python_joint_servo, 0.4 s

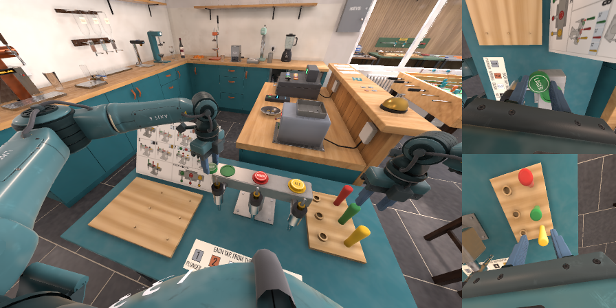R joints 111 63 -123 104 -84 74 -137, 441 -340 186, 0 0 -100, -10 -100 0, 46. L joints 90 38 -90 99 -89 90 -50, 470 156 221, -1 0 -100, 94 -34 -1, 41. Torso joints 454. Base. Head 11 40. Camera 113 17 591, 75 15 -64, 19 -98 0
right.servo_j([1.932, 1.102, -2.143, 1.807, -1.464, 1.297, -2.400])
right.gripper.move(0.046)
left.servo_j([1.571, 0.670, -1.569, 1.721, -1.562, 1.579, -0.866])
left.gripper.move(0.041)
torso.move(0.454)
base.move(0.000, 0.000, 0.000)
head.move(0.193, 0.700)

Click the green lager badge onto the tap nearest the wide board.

right.servo_j([1.933, 1.103, -2.142, 1.808, -1.464, 1.298, -2.399])
left.servo_j([1.561, 0.500, -1.567, 1.571, -1.576, 1.571, -1.210])
left.gripper.move(0.032)
